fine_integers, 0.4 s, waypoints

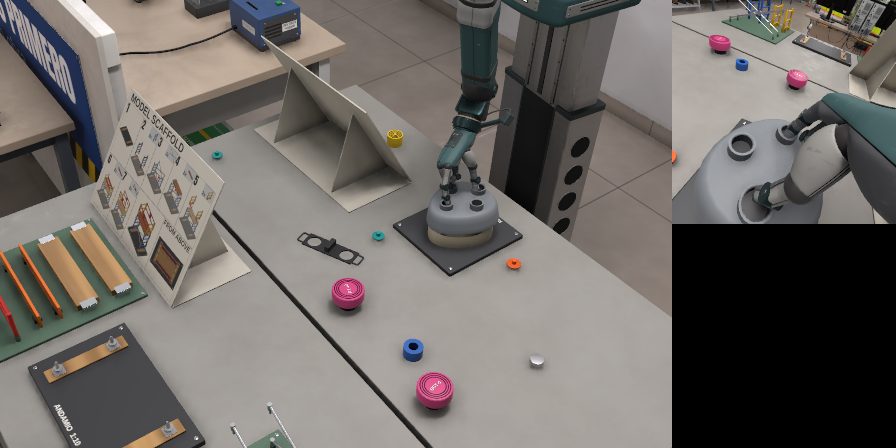R 372 253 111, -5 40 -91, 99 11 0, 44, tips 15 6 125, 15 86 126, 6 45 63. Base. Camera 1303 1375 1269, -36 -66 -66, -88 48 0
37184,25334,11127,-18743,-20828,-3940,4400,1470,635,12462,1488,8606,12555,625,4465,6272,0,0,0

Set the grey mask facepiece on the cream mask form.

37245,25313,10777,-18753,-20845,-3882,2941,1581,2593,12357,1619,6780,12417,622,4466,6314,17,0,0
